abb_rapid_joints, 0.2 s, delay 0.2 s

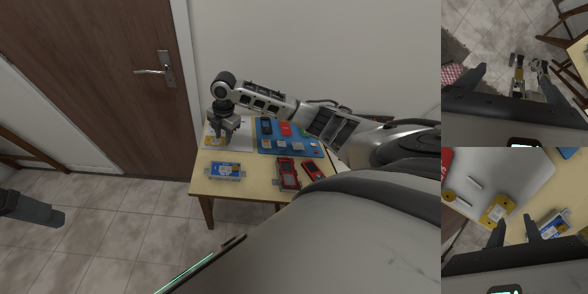R joints 46 45 -49 104 62 -102 116, 431 -236 68, -1 0 -100, -95 -32 1, 38. L joints -23 129 40 139 -58 71 -115, 273 205 252, 0 0 -100, 0 -100 0, 110. Torso joints 417. Base. Head -30 51. Camera 106 -38 484, 55 -31 -78, -50 -87 0
T_ROB_R: MoveAbsJ [45.6,45.0,-48.9,103.5,62.3,-102.5,115.7], vmax, fine, tool0;
T_ROB_R: g_MoveTo 37.6;
T_ROB_L: MoveAbsJ [-22.7,128.6,40.1,139.4,-57.9,70.9,-115.2], vmax, fine, tool0;
T_ROB_L: g_MoveTo 110.0;
Set_torso [416.7];
Set_base [0.0,0.0,0.0];
Set_head [-30.0,51.0];

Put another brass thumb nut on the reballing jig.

T_ROB_R: MoveAbsJ [58.8,34.6,-54.6,73.6,60.8,-97.0,69.8], vmax, fine, tool0;
T_ROB_L: MoveAbsJ [-22.7,128.5,40.1,139.3,-57.9,70.9,-115.3], vmax, fine, tool0;
Set_base [-0.1,0.0,0.0];
